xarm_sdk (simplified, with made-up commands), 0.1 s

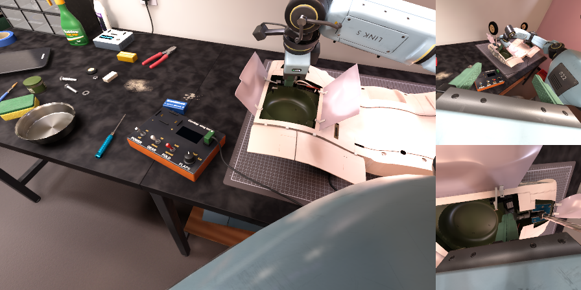R 404 -460 992, 19 -27 -94, 71 -63 32, 0. L 440 130 1273, -15 -94 -30, -99 14 6, 110. Camera 86 -41 1323, 54 -34 -77, -53 -85 0
right.set_servo_cartesian([403.6, -460.3, 991.5, 161.3, 4.3, 46.8])
right.set_gripper_position(0)
left.set_servo_cartesian([439.9, 130.1, 1273.3, 169.3, -71.9, -87.9])
left.set_gripper_position(850)

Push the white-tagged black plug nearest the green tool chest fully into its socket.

right.set_servo_cartesian([402.2, -460.0, 992.5, 160.8, 4.2, 55.3])
right.set_gripper_position(9)
left.set_servo_cartesian([439.7, 130.2, 1273.5, 169.3, -72.0, -87.9])
